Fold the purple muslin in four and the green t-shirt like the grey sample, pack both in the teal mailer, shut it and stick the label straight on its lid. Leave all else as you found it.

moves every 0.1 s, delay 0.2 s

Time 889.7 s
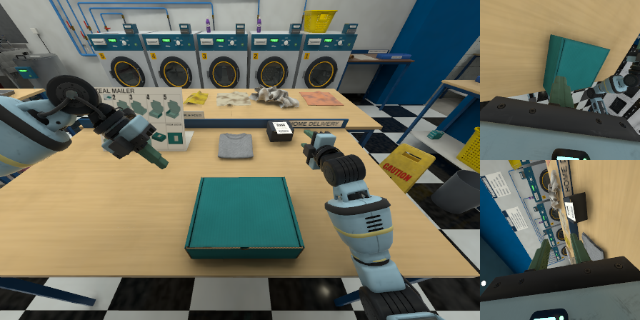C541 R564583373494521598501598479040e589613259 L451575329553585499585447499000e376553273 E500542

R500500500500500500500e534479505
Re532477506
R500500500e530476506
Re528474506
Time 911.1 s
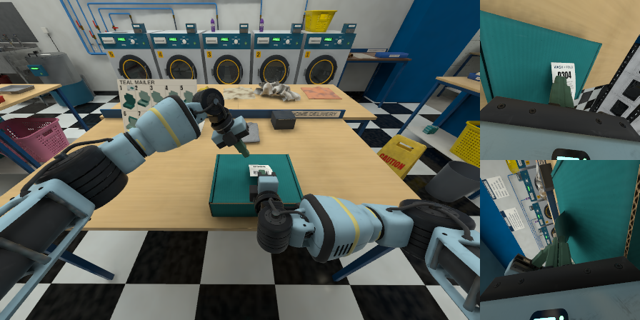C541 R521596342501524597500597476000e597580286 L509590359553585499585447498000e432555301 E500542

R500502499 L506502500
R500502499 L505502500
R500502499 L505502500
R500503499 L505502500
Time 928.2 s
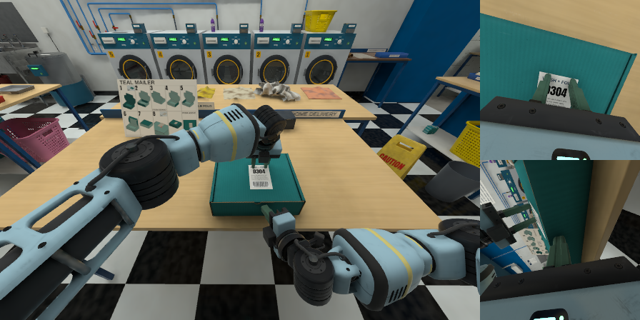C541 R522612319472537588511593464000e613580276 L521605359500597524600500501035e461550298 E500542

L500505488
L500506487
L500506487
L501506486
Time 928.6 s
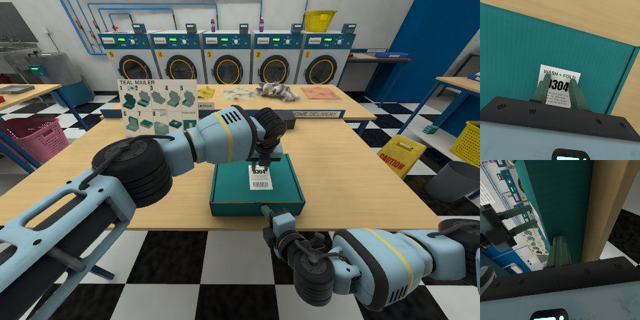C541 R522612318472537588511593464000e613580276 L520605356500597524600500501036e458550299 E500542

L501506486
L500506486
L500506486
L500506487
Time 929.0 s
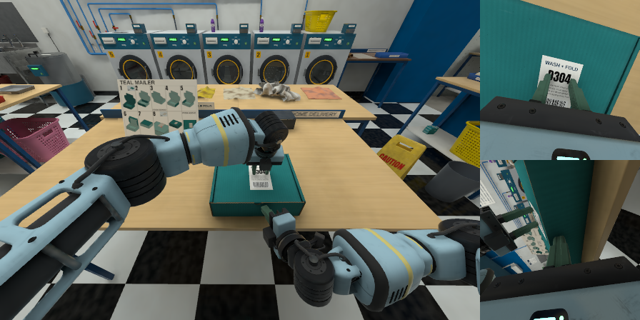C541 R522612318472537589511593465000e613580276 L521606351500597524600500501036e454550300 E500542

L500507486
L500506486
L500506486
L500506486
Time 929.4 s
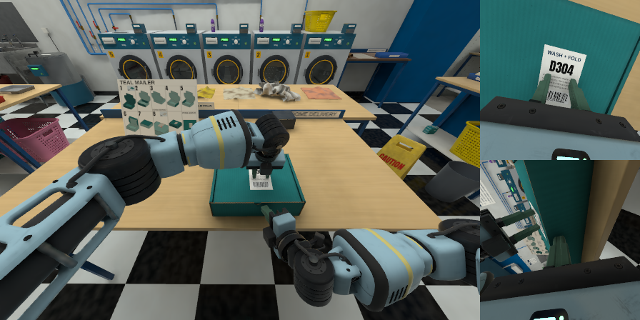C541 R522612318472537588511593464000e613580276 L520606347500597524600500501035e452550301 E500542

L500506486
L500506486
L500506486
L500506486
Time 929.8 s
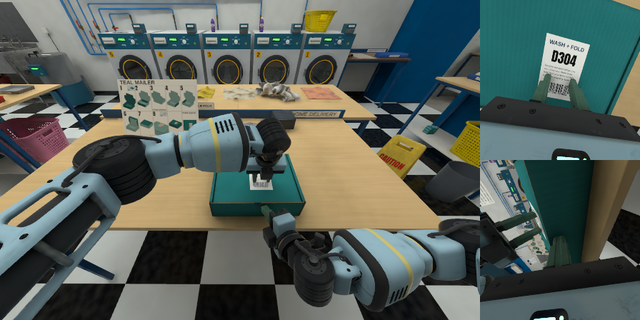C541 R522612318472537588511593464000e613580276 L521606342500597524600500501035e450550301 E500542

L500506487
L500506487
L500506488
L500506489
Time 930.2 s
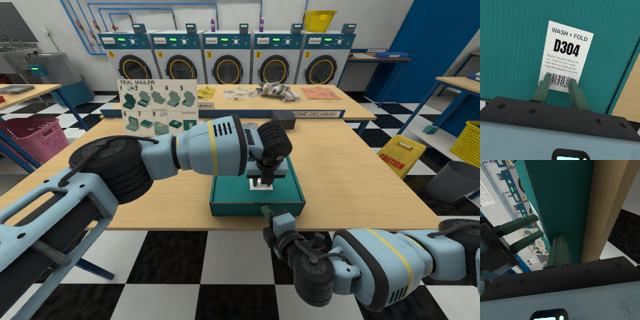C541 R522612318472537588511593464000e613580276 L520606338500597524600500501035e448550301 E500542

L500506491
L500506493
L500506495499501501500
hold
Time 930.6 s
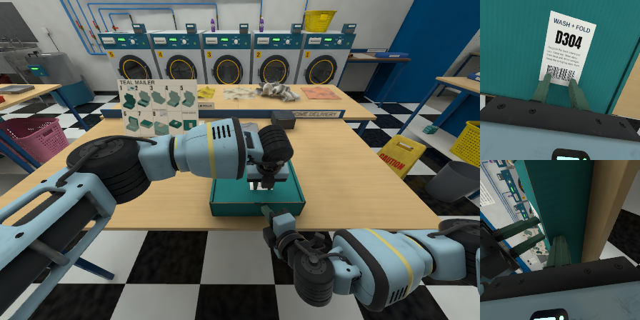C541 R522612318472537588511593464000e613580276 L520606335500597524600500501035e447550301 E500542

hold
hold
R500500501499499500500 L500503497
R501500499498499499500 L500501498
R501500498498499499500 L500499499
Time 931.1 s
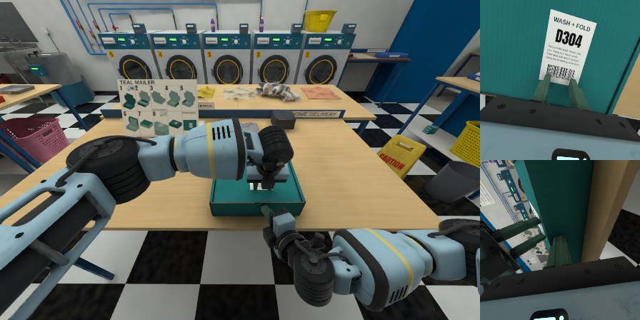C541 R522612318472538588512593464000e613580276 L520606334500597524600500501036e447550301 E500542

R501500497498499500500 L499497499499501500503
R501501496498498500500 L499494500
R502501496498498499500 L499493500
R503500497498498499500 L500492501
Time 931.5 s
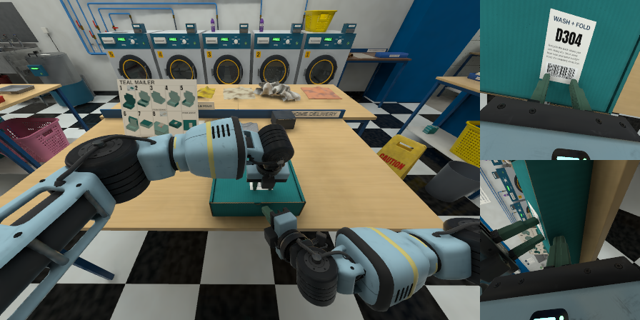C541 R522612317471540587513592462000e614579275 L520605334500597523600500499039e447550301 E500542

R503500497497498499500 L499492501500500500503
R504500497497498499500 L499491500
R505499498497497499510 L498489500500500500507
R507499499496496498509 L495486500
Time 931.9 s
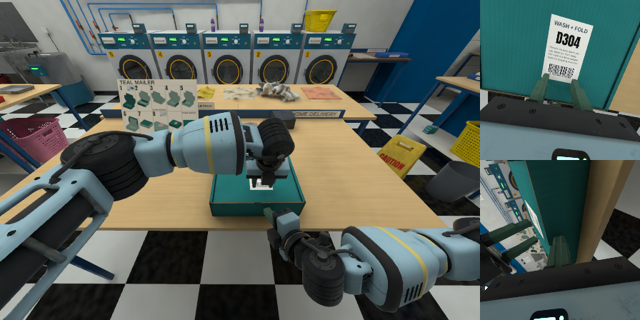C541 R523612316469544584515590459000e616577274 L520602334500597523600500499042e446548301 E500542

R509499499495495497514 L491484500500499500509
R511497499494495497500 L486481500
R514497499494495497511 L482479500500500500509
R517496499494494496500 L477477500
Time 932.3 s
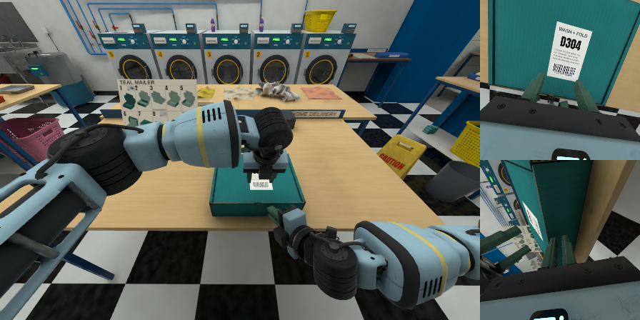C541 R527611315465550579521586454014e621572272 L517595334500597523600500500058e444545301 E500542

R520495498493494496508 L473476500500500500510
R522494498493494496500e521471483 L470478500
R524494498493493496508 L469480500499500500506
R525493499492493496500 L469483500
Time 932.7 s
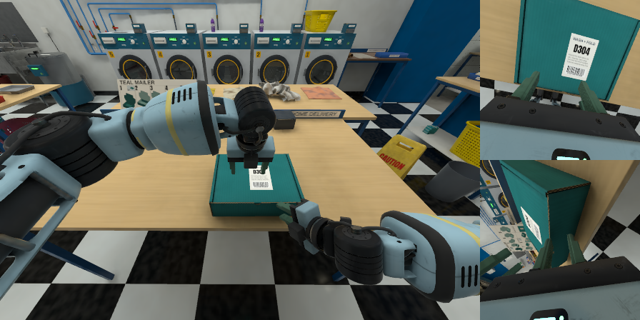C541 R535609315462559571529580448029e629563267 L506585334500597523600500500077e434540301 E500542

R525492498492494496511 L470488499499500499504
R525492498494495496500 L470489498500500497500
R524492499495496497510 L469490497500500496504
R524491499496497497500 L469491496500501496500
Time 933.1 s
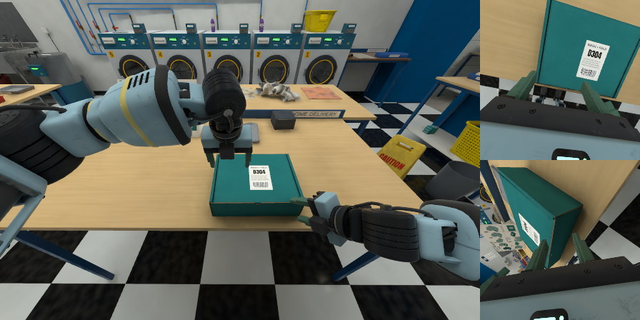C541 R545606314459569560539573443048e637551257 L493578334502597523600498500087e422537300 E500542

R524490498496498497510 L469491496500501497504
R524490498496498497500 L469492496499500497500
R523490499497498498509 L470493495499500497503
R523490499497498498500 L470494494500500497500
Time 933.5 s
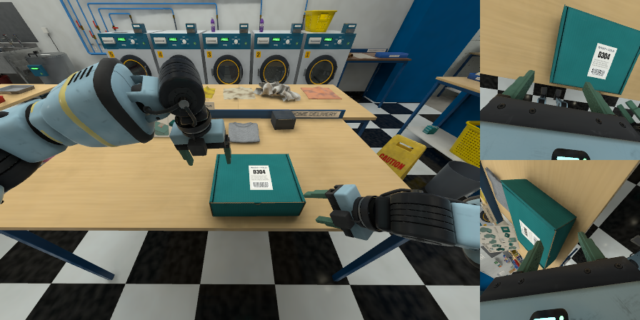C541 R556601313460574554544568441068e643546247 L480574332507597523600493499095e407537295 E500542

R522490498497498497508 L471494494500500497503
R521490498497498498500 L472495494500500497500
R520491499497498498506 L473497495500500498500
R518491499498499498500 L475497495499500498500
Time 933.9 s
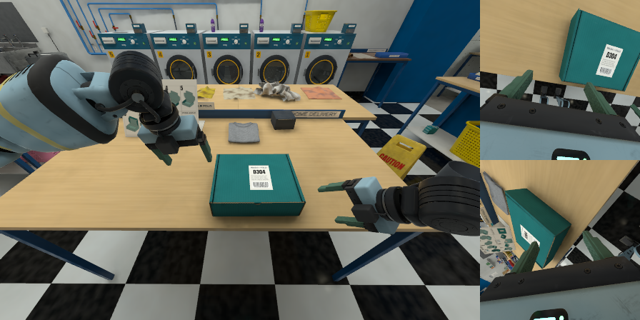C541 R567596312461577549548563439085e646544235 L465571330513596523599487499101e391538286 E500542

R517492499498499498506 L477497495499501498505
R516493499498499498500 L478498495500500498500
R515493499498499498505 L479498495500500498500
R514493499498499499500 L480499495
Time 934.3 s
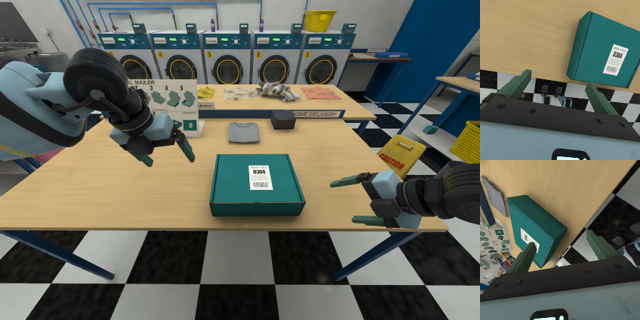C541 R574593311462580546551560438097e647544230 L455570327516596523599484498106e382540279 E500542

R513493499498499499504 L482499496500500498503
R512493499499499499500 L484499496
R511494499499499499504 L484500496500500499500
R510495499498499499500 L485500496500500499500
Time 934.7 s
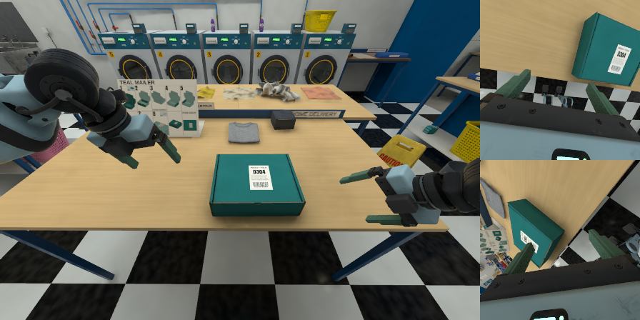C541 R579590311463582544553558438106e647544227 L448569326519596523598481498109e377541274 E500542

R509495499 L486500497499500499500
R506497500
L498500500
L500500500
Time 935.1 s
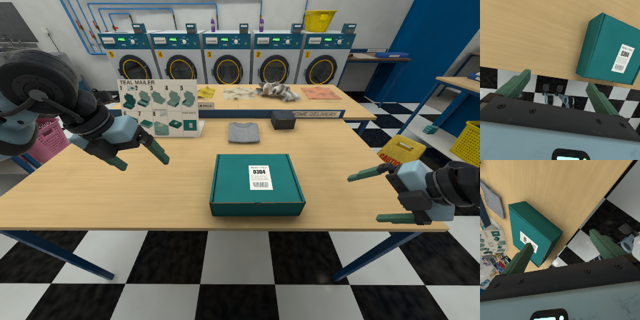C541 R584588310463583542554556437110e648544225 L442569324520595522598480498109e373542269 E500542

hold
hold
hold
hold
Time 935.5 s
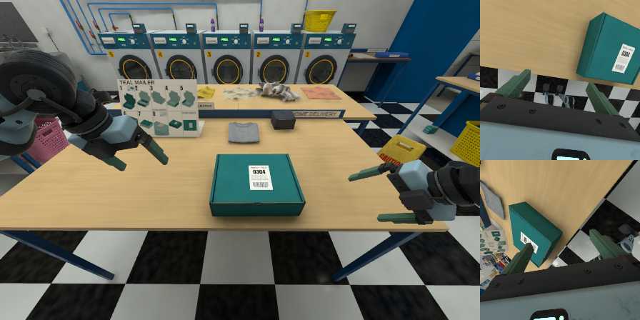C541 R584588311463583542554556437110e648544225 L441569324520595522598480498109e372542269 E500542

hold
hold
hold
hold
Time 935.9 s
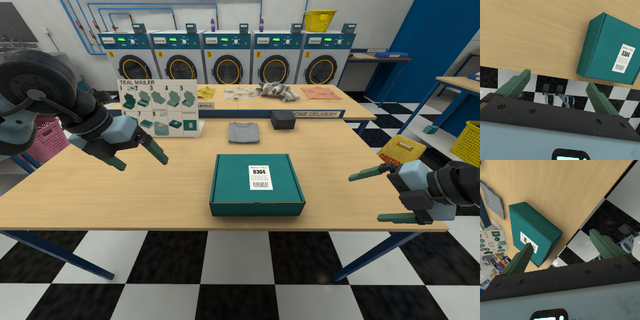C541 R584588311463583542554556437110e648544225 L441569324520595522598480498109e372542269 E500542

hold
hold
hold
hold
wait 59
done
